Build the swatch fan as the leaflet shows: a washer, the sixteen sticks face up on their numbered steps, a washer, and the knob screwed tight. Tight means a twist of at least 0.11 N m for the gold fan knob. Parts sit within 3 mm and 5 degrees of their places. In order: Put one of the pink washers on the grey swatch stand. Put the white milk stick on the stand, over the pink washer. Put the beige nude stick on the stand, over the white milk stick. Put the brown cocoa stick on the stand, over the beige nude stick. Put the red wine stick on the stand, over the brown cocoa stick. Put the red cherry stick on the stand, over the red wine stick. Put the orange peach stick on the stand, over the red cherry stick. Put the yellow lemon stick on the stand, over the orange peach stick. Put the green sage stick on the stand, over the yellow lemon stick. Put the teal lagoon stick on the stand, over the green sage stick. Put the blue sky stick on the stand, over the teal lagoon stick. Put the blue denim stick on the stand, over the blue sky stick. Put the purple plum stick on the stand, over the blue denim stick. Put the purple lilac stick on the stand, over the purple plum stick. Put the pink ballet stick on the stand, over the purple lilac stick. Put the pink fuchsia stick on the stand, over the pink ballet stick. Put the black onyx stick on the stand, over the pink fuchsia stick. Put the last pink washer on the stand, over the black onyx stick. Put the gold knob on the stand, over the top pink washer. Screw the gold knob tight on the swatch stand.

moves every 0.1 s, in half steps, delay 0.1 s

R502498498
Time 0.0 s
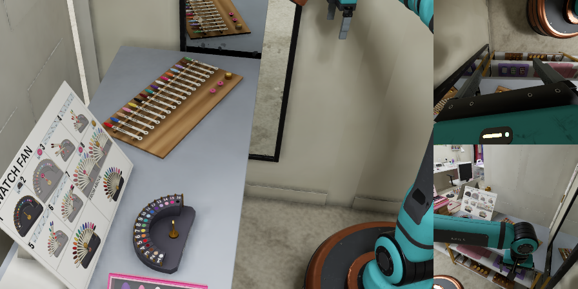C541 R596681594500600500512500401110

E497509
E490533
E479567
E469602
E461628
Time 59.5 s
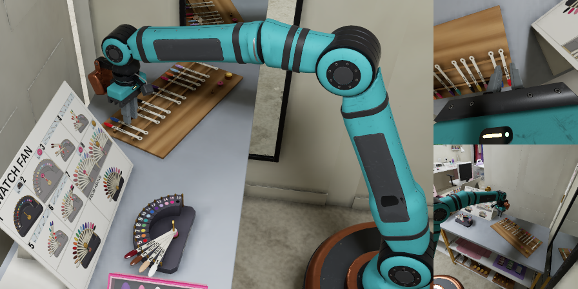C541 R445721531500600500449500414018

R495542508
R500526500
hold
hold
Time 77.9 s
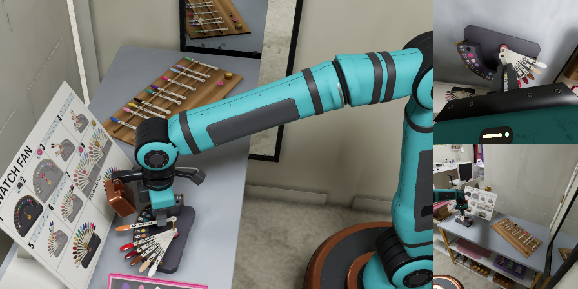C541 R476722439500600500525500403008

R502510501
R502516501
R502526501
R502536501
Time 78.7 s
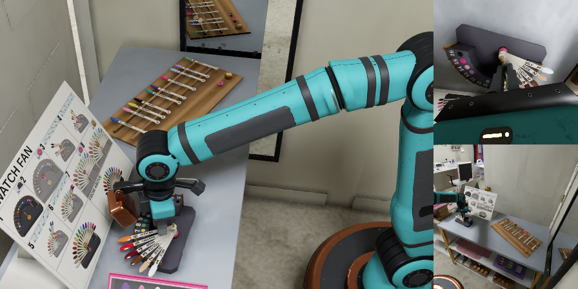C541 R476731439500600500525500403008

hold
hold
hold
R502498501501500498510
R502498501501500498507
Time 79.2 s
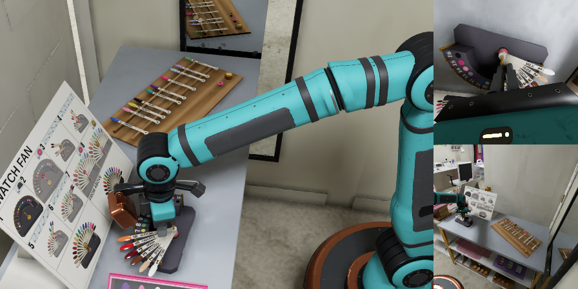C541 R476732439499600500525500403008

hold
R502498499
R502490499
R502476499
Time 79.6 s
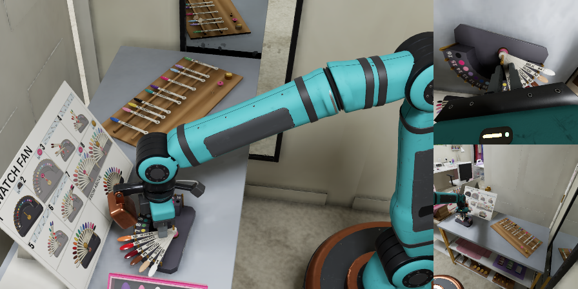C541 R476732439500600500525500403015

R501452502
R500430508
R499428529500500500503
R493444560499502502500
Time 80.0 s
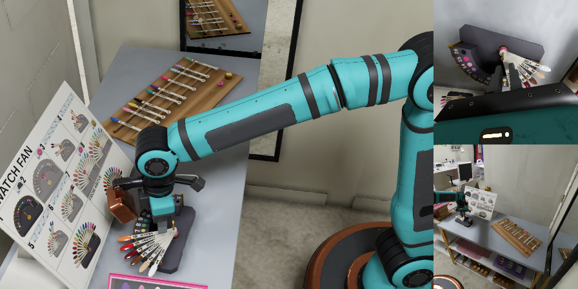C541 R476726440500600500525500403015

R487470598500508500500
R483486630500514500500
R480494647500522500500
R480498655500528500500
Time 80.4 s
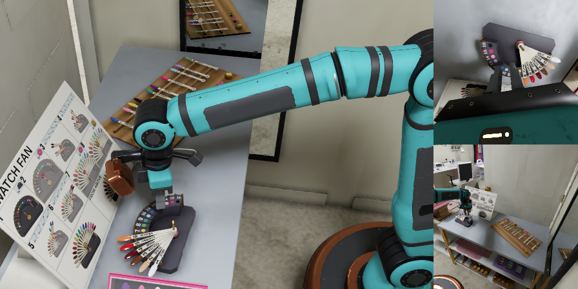C541 R474719453500600500522500402018

R480498659502534500500
R479498659502538500500
R479498659502538500500
R478498659502538500500
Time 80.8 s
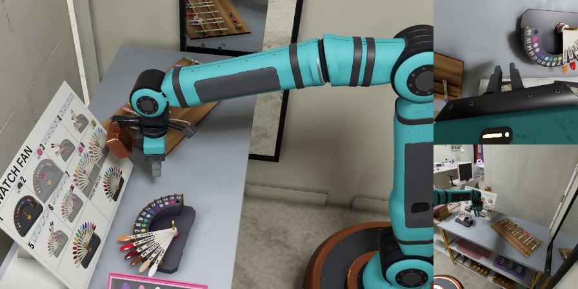C541 R470719480500600499504499400018

R479498658502538500500
R480498658502540500500
R480498658502540500500
R479498659502538500500
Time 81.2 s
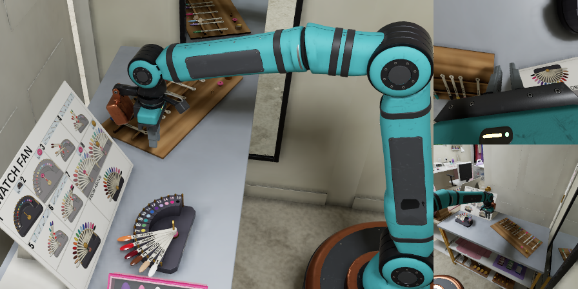C541 R466719506500600499481499402018

R478498658502536501500
R478496658503534501500
R480498653503530501500
R480502646502524499500
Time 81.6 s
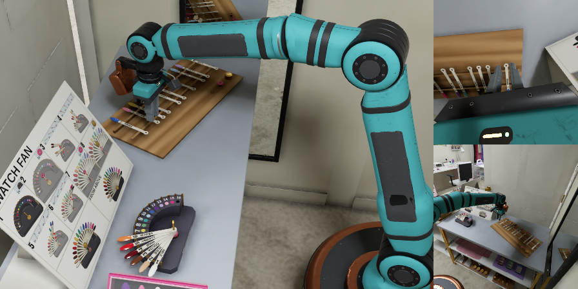C541 R462719533500600499460499408018

R483516621502516499500
R489534585502510499500
R496546546
R498546517
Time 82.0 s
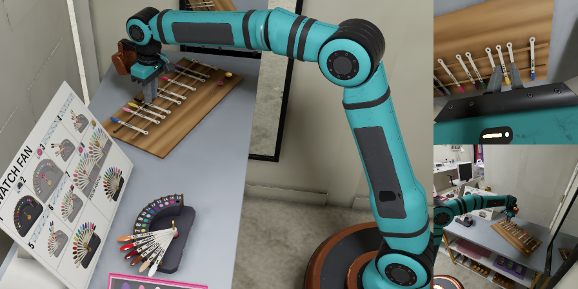C541 R459722556500600499450499414018

R500534504
hold
R502504499
hold
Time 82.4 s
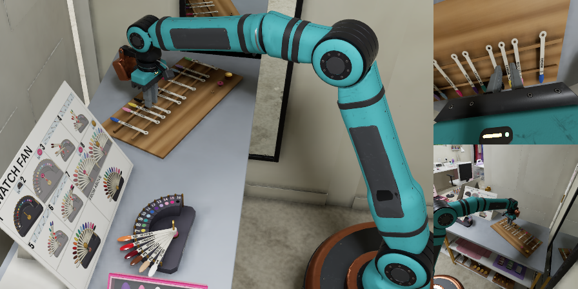C541 R459728558500600500449500414018

R502498499
hold
hold
hold
R502496496
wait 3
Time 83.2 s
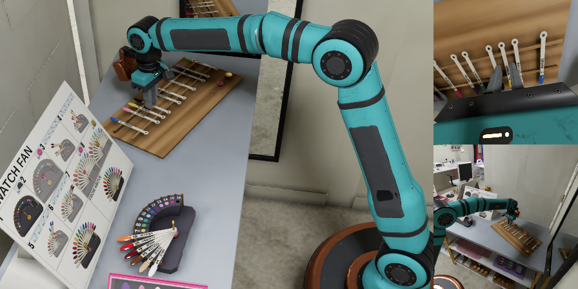C541 R459729557500600500449500414018

hold
R507504496
R514514492
R517528490
R517536490
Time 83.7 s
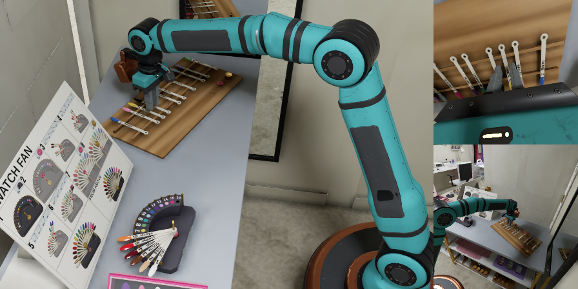C541 R460730557500600500449500414018

R512536493
R507526496
hold
R502502499501500502482
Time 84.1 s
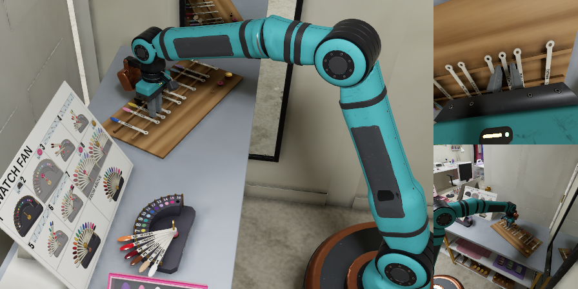C541 R461736556500600500449500414018

hold
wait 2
R501496497
R501484497
R501466497
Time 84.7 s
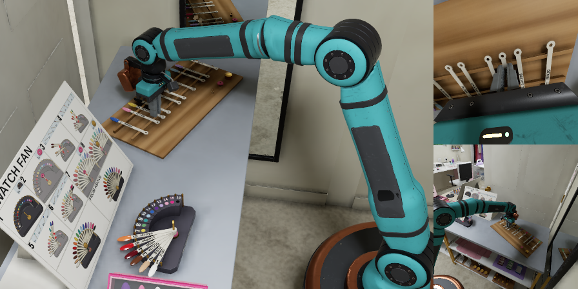C541 R461736556500600500449500414008

R504434491
R509410476500498500500
R518412443500494500500
R525428411500490500500
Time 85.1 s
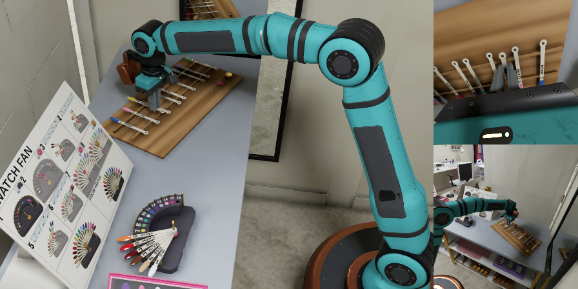C541 R462728555500600500450500414008

R530456379500486500500
R535478360499480498500
R536492350499476498500
R536498347500472500500
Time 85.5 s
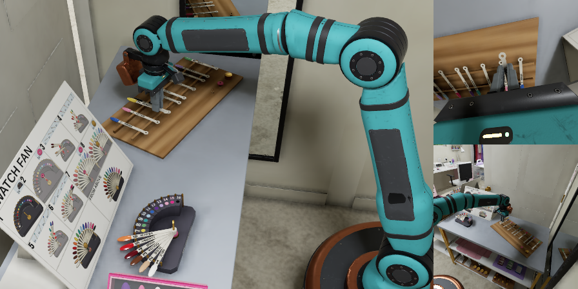C541 R466719537500600501456500410008

R533498348498472501500
R532498346498472501500
R528498347498472501500
R525498344500472500500
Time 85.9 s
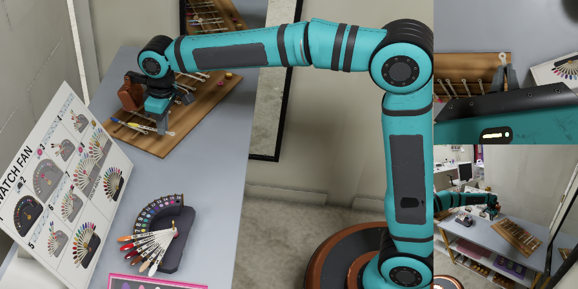C541 R471719512500600501471501404008

R520496344500470500500
R516496343498470500500
R512498342498472500500
R507498342498474500500
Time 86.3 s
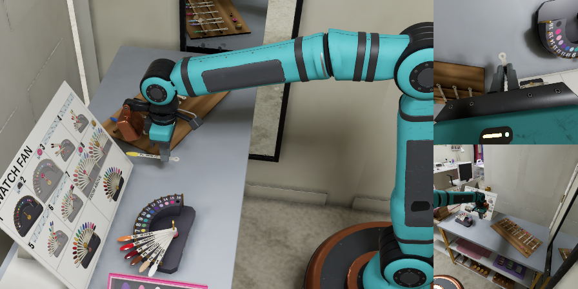C541 R475719482500600501490501400008

R504498341498476500500
R500498346498480500500
R499498362498486500500
R499500382498492500500
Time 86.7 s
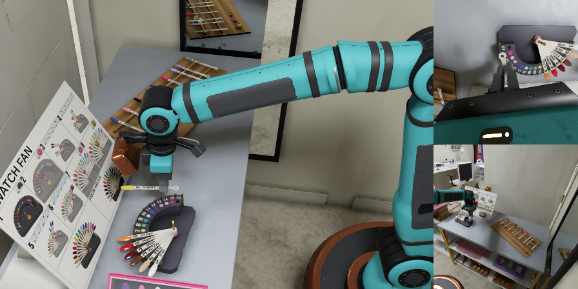C541 R476719459500600501503501400008

R500506414
R499510442
R500514468
R501512484
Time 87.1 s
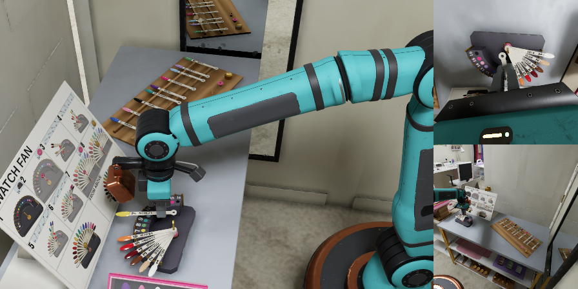C541 R476720442500600501506501400008

hold
R502502498
hold
hold
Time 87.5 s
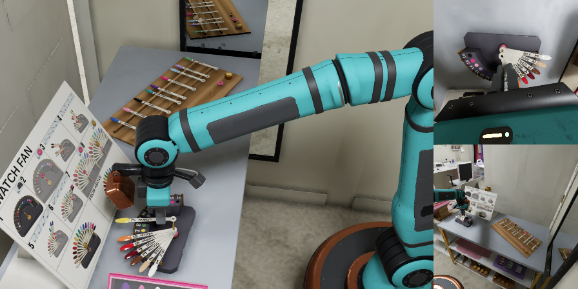C541 R475722440500600500506500400008

hold
hold
R500500502
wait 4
R504498500
R504500500
